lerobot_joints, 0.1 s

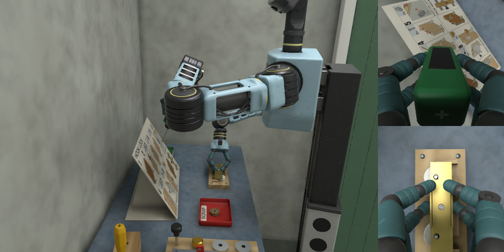R joints 1 48 -37 107 68 -66 14, 313 -151 55, -12 50 -86, 97 25 1, 8, tips 18 -14 128, 19 11 128, -19 23 131, -19 -22 131. L joints 80 46 -76 127 -113 78 -122, 452 59 360, 41 -29 -86, -81 31 -49, 35, tips 18 26 130, 19 -25 130, -19 -24 130, -19 24 130. Torso joints 841. Base. Camera 47 1083 706, 30 -89 -33, -95 -32 1
{"right_j1.pos": 1.3, "right_j2.pos": 48.0, "right_j3.pos": -37.5, "right_j4.pos": 107.0, "right_j5.pos": 68.4, "right_j6.pos": -66.3, "right_j7.pos": 14.2, "right_grip.pos": 7, "right_thumb_x.pos": 18.3, "right_thumb_y.pos": -14.0, "right_thumb_z.pos": 128.1, "right_index_x.pos": 18.6, "right_index_y.pos": 10.6, "right_index_z.pos": 127.5, "right_middle_x.pos": -18.6, "right_middle_y.pos": 23.1, "right_middle_z.pos": 130.8, "right_ring_x.pos": -18.6, "right_ring_y.pos": -22.1, "right_ring_z.pos": 130.9, "left_j1.pos": 80.1, "left_j2.pos": 45.7, "left_j3.pos": -75.6, "left_j4.pos": 126.9, "left_j5.pos": -112.7, "left_j6.pos": 78.4, "left_j7.pos": -122.4, "left_grip.pos": 31, "left_thumb_x.pos": 17.7, "left_thumb_y.pos": 26.0, "left_thumb_z.pos": 130.1, "left_index_x.pos": 18.6, "left_index_y.pos": -25.4, "left_index_z.pos": 130.1, "left_middle_x.pos": -18.6, "left_middle_y.pos": -24.2, "left_middle_z.pos": 130.1, "left_ring_x.pos": -18.6, "left_ring_y.pos": 23.7, "left_ring_z.pos": 129.8, "t1.pos": 840.8, "forward.pos": 0.0, "left.pos": 0.0, "turn_left.pos": 0.0}

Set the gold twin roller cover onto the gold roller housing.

{"right_j1.pos": 1.2, "right_j2.pos": 48.0, "right_j3.pos": -37.5, "right_j4.pos": 106.9, "right_j5.pos": 68.5, "right_j6.pos": -66.2, "right_j7.pos": 14.1, "right_grip.pos": 11, "right_thumb_x.pos": 18.3, "right_thumb_y.pos": -17.5, "right_thumb_z.pos": 129.1, "right_index_x.pos": 18.6, "right_index_y.pos": 14.0, "right_index_z.pos": 128.6, "right_middle_x.pos": -18.6, "right_middle_y.pos": 13.7, "right_middle_z.pos": 127.9, "right_ring_x.pos": -18.6, "right_ring_y.pos": -12.6, "right_ring_z.pos": 127.9, "left_j1.pos": 80.1, "left_j2.pos": 45.8, "left_j3.pos": -75.5, "left_j4.pos": 127.0, "left_j5.pos": -112.6, "left_j6.pos": 78.5, "left_j7.pos": -122.3, "left_grip.pos": 18, "left_thumb_x.pos": 17.2, "left_thumb_y.pos": 2.0, "left_thumb_z.pos": 121.7, "left_index_x.pos": 25.6, "left_index_y.pos": 12.6, "left_index_z.pos": 110.1, "left_middle_x.pos": -11.6, "left_middle_y.pos": 9.9, "left_middle_z.pos": 114.1, "left_ring_x.pos": -11.6, "left_ring_y.pos": -12.3, "left_ring_z.pos": 110.8, "t1.pos": 840.9, "forward.pos": 0.1, "left.pos": -0.2, "turn_left.pos": 0.0}
